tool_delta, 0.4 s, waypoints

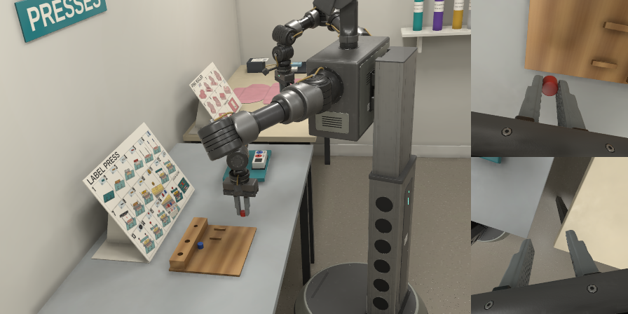R 157 757 2200, 0 100 0, -34 0 94, 42. L -59 904 1479, 0 100 0, -95 0 30, 19. Base. Camera 1759, -4 43 90, 100 9 0

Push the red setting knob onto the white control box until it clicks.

R500500500500500500500 L353511486500499532482 B500500500
